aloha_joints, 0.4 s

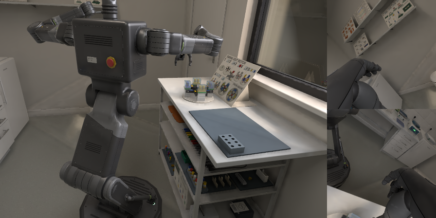R joints 84 33 -76 64 117 -95 -83, 505 -174 1072, -1 -1 -100, -45 89 -1, 54, tips 15 0 124, 15 94 125, 6 44 74, -10 41 64, -22 39 59. L joints 57 83 -28 132 29 -111 71, 378 502 1272, 33 47 -82, -47 -67 -57, 96, tips 15 12 123, 21 -106 124, 4 -106 125, -13 -107 122, -28 -104 102. Torso joints 376. Base. Camera -824 -607 1367, 84 35 -41, 40 -91 4
[1.003, 1.445, -0.494, 2.299, 0.500, -1.939, 1.231, 1.00, 0.015, 0.012, 0.123, 0.021, -0.106, 0.124, 0.004, -0.106, 0.125, -0.013, -0.107, 0.122, -0.028, -0.104, 0.102, 1.468, 0.585, -1.322, 1.116, 2.045, -1.659, -1.450, 0.56, 0.015, 0.000, 0.124, 0.015, 0.094, 0.125, 0.006, 0.044, 0.074, -0.010, 0.041, 0.064, -0.022, 0.039, 0.059, 0.376, 0.000, 0.000, 0.000]

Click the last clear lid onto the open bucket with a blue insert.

[1.002, 1.444, -0.495, 2.298, 0.498, -1.939, 1.230, 1.00, 0.015, 0.012, 0.123, 0.021, -0.106, 0.124, 0.004, -0.106, 0.125, -0.013, -0.107, 0.122, -0.028, -0.104, 0.102, 1.458, 0.630, -1.313, 1.405, 2.061, -1.550, -1.230, 0.56, 0.015, -0.001, 0.124, 0.015, 0.094, 0.125, 0.006, 0.044, 0.074, -0.010, 0.041, 0.065, -0.021, 0.039, 0.059, 0.376, 0.000, 0.000, 0.000]
